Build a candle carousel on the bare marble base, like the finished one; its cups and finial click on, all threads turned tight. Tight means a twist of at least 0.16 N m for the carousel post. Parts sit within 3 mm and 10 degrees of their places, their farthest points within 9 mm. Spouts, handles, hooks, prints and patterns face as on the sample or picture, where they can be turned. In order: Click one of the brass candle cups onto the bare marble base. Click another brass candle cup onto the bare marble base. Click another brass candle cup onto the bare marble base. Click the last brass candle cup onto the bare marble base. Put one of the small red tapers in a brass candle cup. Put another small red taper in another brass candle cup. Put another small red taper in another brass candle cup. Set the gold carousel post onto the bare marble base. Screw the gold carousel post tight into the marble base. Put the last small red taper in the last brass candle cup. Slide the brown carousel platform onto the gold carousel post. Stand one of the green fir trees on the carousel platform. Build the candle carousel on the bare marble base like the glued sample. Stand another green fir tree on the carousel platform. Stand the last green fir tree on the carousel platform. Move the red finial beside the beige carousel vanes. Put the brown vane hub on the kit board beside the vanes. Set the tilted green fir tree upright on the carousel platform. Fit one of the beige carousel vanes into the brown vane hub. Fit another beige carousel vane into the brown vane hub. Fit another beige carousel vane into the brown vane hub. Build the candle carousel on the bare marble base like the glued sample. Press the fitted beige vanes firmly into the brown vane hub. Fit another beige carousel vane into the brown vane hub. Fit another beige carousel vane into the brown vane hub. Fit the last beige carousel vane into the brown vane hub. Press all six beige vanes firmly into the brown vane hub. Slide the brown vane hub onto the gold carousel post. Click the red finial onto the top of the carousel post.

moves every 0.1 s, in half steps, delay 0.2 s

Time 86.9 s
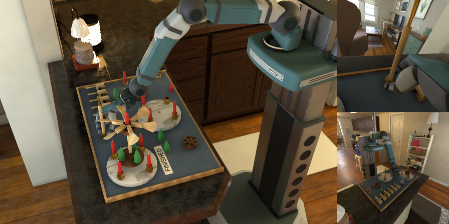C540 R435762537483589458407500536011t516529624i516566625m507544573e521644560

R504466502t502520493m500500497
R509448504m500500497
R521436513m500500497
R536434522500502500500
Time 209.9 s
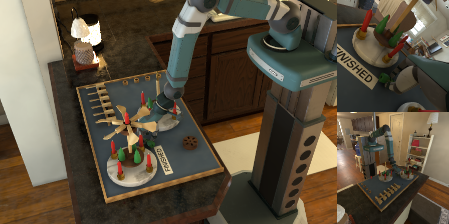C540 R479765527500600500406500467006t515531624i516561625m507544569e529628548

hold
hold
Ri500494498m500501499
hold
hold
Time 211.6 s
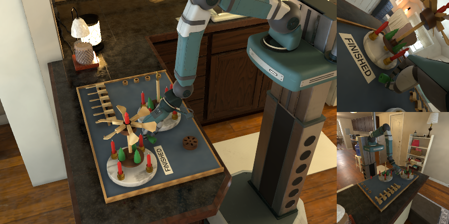C540 R480760528476596511419487443006t515532625i516560625m507545563e530626547

R508498502517478524500
R508498502518480522500
R508500502518480522500
R508500502517482524500
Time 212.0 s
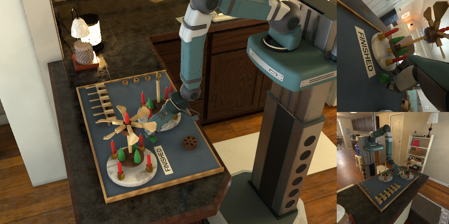C540 R481759528457589517432481429006t515532625i516560625m507545563e530629546

R508500502519482525500
R508500502519482525500
R508498502519484525500
R508500502519484525500
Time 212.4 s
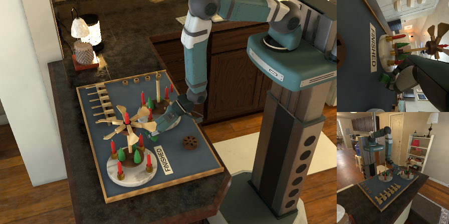C540 R483759529440577521447481418006t515532625i516560625m507545563e529633544

R506502501517486524500
R505504503514490521500
R504504502509494513500
R502504501
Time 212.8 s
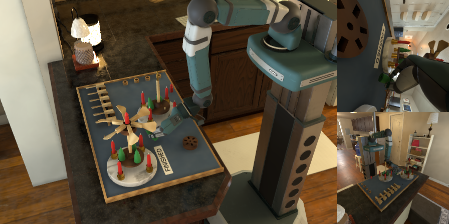C540 R484758529425562523460484410006t515532625i516560625m507545563e527639542

R500504500502500501500
hold
R500500500500500500500
hold
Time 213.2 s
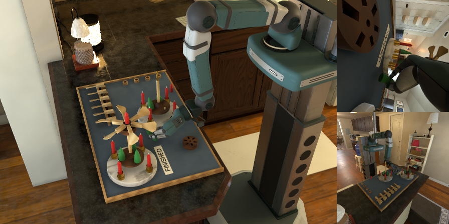C540 R484759529420556523463486408006t515532625i516560625m507545563e527642541

Rt501510497i501493498
hold
hold
hold
R500504500t501508498
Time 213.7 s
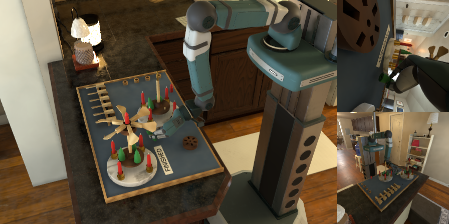C540 R484759529420556523463486408006t515532624i515561625m507545563e527642541

R502506501
R504508500t501507498i501493498
R505510498i501494498
R508506497502498501500
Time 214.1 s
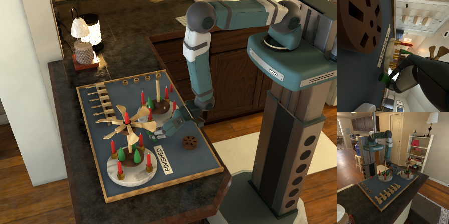C540 R484760529420556523463486408006t515532624i515561625m507545563e527643541

R513502497
R515500496500498500500
R516502495500498500500t500506498m500499501
R514502494500498500500
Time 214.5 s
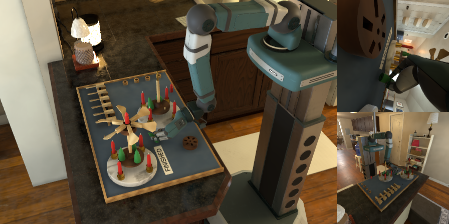C540 R486761528420555522465486407006t516532624i515561625m507545563e527644540

R513502496497498501500
R510500498492502498500
R505500503484506496500
R503498504480510495500
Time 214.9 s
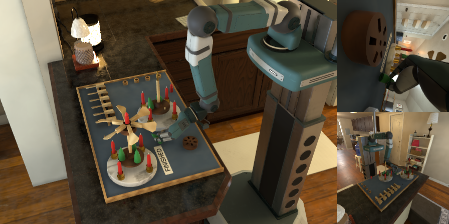C540 R489761527420556521466485407006t515532624i516561625m507544564e527645539

R502500505478510495500
R502500505476510495500
R502500505478510495500
R502500505483508498500
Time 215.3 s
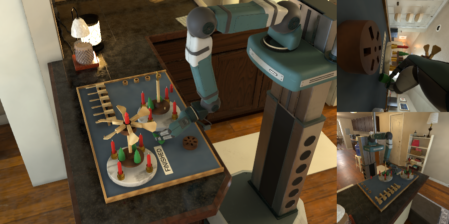C540 R490761528423561517459473413006t515532624i516561625m507544564e527646540

R501500503489504499500
hold
R500500500
hold
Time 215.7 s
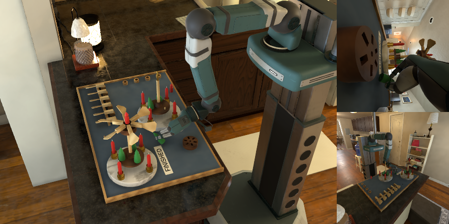C540 R490761528425565513454464419006t515532624i516561625m507544564e526648540

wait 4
R497500501504500502500
R493500501508498502500
R486498502516496504500
R481498502524492505500
R479498501526492506500
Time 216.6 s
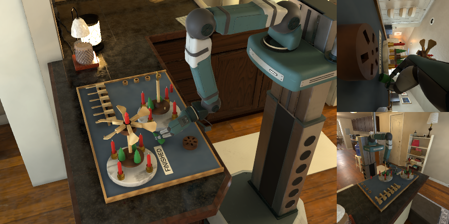C540 R490761529424564515455466417006t515532624i516561625m507544564e526648540

R481498502524492505500
R487502503519494503500
R495504502511496501500
R501504498
